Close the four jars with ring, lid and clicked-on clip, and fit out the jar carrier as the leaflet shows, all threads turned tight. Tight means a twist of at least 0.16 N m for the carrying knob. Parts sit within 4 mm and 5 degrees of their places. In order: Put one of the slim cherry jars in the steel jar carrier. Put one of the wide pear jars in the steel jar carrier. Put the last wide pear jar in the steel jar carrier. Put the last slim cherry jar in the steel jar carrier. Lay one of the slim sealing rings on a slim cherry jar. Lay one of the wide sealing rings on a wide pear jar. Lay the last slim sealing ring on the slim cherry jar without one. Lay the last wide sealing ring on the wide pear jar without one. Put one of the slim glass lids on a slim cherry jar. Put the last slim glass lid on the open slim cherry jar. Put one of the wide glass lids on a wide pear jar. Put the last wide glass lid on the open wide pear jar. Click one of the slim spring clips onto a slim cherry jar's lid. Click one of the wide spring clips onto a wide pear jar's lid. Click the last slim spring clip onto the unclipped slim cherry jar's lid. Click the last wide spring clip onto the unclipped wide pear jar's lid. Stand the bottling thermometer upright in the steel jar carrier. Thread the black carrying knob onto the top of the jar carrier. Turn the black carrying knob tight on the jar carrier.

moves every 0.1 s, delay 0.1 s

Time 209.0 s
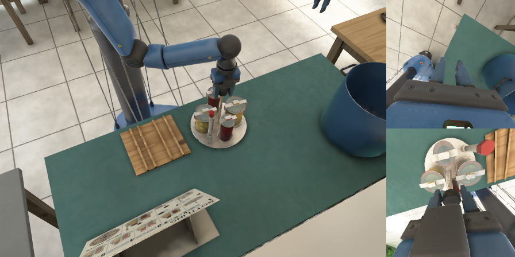C557 R528703426500600500407500463048e450660435 L637680529500600500566500425028e557626529

R500500500500446499500
R500500501500447499500
R499500500500447500500
R499499500500447500500
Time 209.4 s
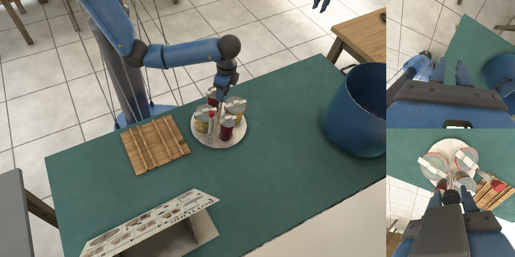C557 R528703426500600500464500407048e450661436 L637680529500600500566500425028e557626529

R500499500500447500500
R500500500500447500500
R500500500501450500500
R500500500501469500500
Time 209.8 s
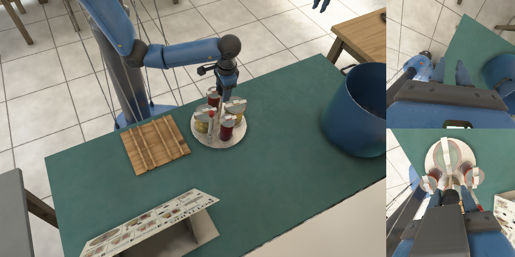C557 R528703426500600500542500409048e450660435 L637680529500600500566500425028e557626529

R500500500500489500500
hold
R500499500500501500493
hold
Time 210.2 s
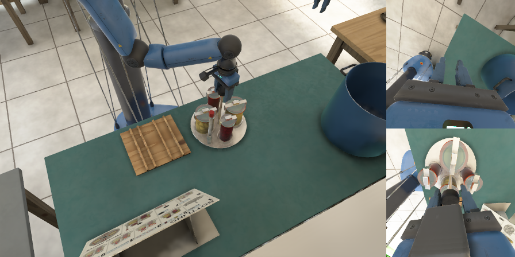C557 R528703426499600500559501419048e451660435 L637680529500600500566500425028e557626529

hold
R499500500
R500500500499500499493
hold
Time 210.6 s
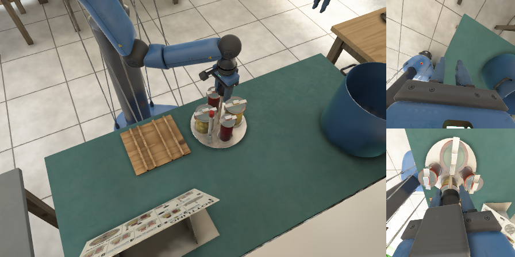C557 R528703426499600500558501418039e451660435 L637680530500600500566500425028e557626529

R500500499500500500493
hold
R500500499500500500493
R500500499500500500504
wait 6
R500500499500522500500
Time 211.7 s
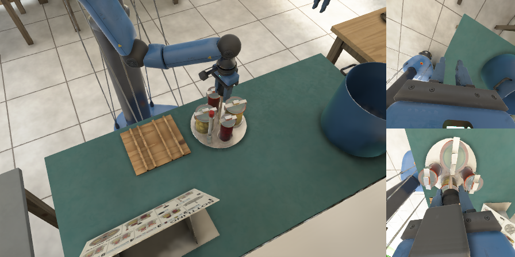C557 R528703426500600500558500418038e450660435 L637680530500600500566500425028e557626529

R500500499500545500500
R500500499500553500500
R500500499500554501500
R500500499500554501500
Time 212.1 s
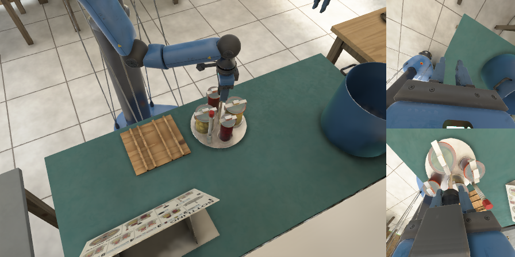C557 R528703426500600500498500400038e450661435 L637680530500600500566500425028e557626529

R500500499499553501500
R500500499499553501500
R500500500499553501500
R500500500499553501500
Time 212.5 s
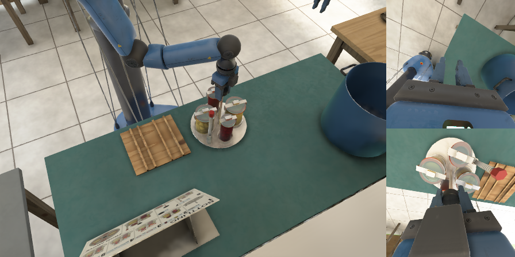C557 R528703426500600501426501433038e450661435 L637680529500600500566500425028e557626529

R500500500499553501500
R500500500499554501500
R500500500500500500500
R501500501501477499504
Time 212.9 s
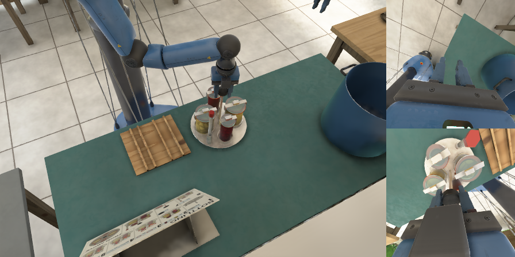C557 R528703426500600500400500495039e450661436 L637680529500600500566500425028e557626529

R500500501500491499504
R500500501500499499500
hold
hold
R500500501501504500500
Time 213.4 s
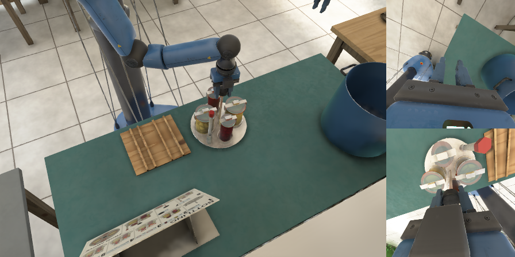C557 R528703426500600500403500477039e450661436 L637680529500600500566500425028e557626529

R500500501501511500500
R500500501500516500500
R500500501500517500500
R500500501500517500500
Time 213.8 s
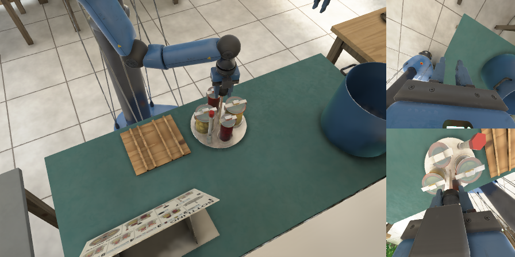C557 R528703426500600500401500490038e450661435 L637680529500600500566500425028e557626529

R501500501500518500500
R501500500500514500500
hold
hold
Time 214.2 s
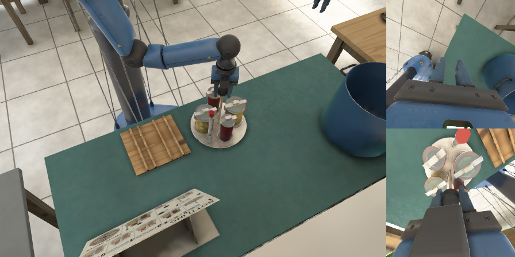C557 R528703426500600500401500512039e450661435 L637680530500600500566500425028e557626529

R501500500500502500518
hold
hold
hold
hold
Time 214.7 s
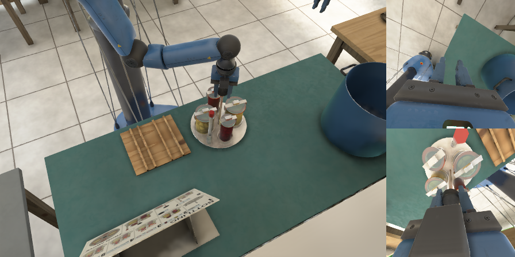C557 R528703426500600500401500513042e450661435 L637680529500600500566500425028e557626529

hold
hold
R499499500
hold
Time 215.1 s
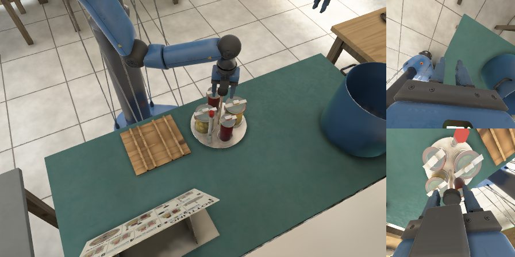C557 R528703426500600500401500514056e450661435 L637680530500600500566500425028e557626529

hold
hold
R498499492
R497497483
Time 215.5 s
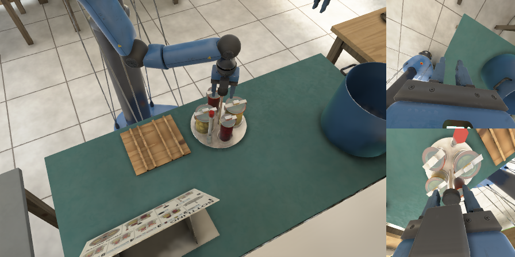C557 R528703426500600500401500514056e450661435 L637680529500600500566500425028e557626529

R498495475
R501494471
R513495472
R526497476
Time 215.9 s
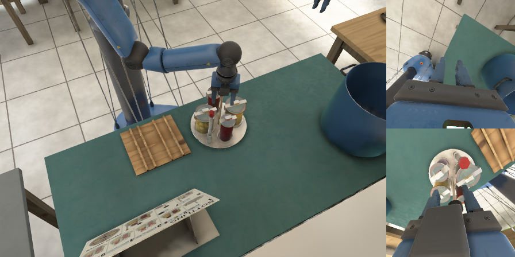C557 R528701414500600501401500514056e451660432 L637680529500600500566500425028e557626529

R525499476
R517499473
R504500466500501499500
R492501458
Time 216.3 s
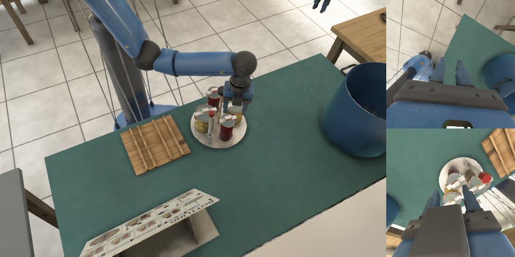C557 R538701403500600501401500514056e462655427 L637681530500600500566500425028e557626529

R482502453
R478503452
R476505453
R477505457
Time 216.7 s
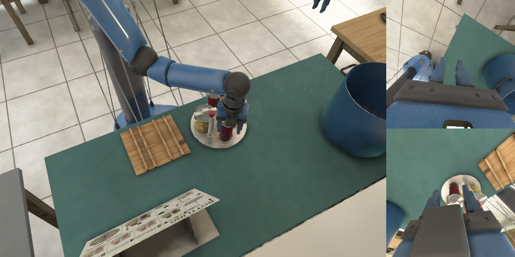C557 R530702382501600501401500515056e460654420 L637680529500600500566500425028e557626529

R482504469
R488503481
R493501491
hold
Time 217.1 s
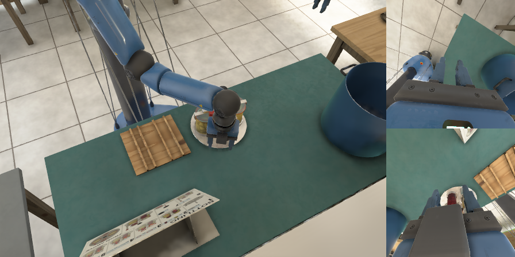C557 R523704370501600501401500515056e457654414 L637680529500600500566500425028e557626529

hold
R500500500
hold
hold
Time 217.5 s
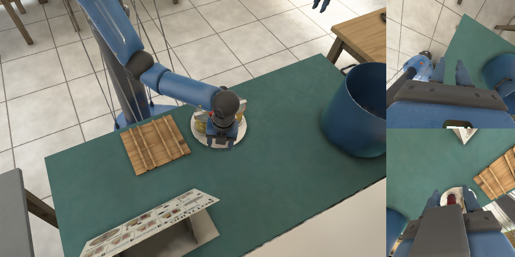C557 R523704370500600501401500515056e457654414 L637680530500600500566500425028e557626529

hold
hold
hold
hold
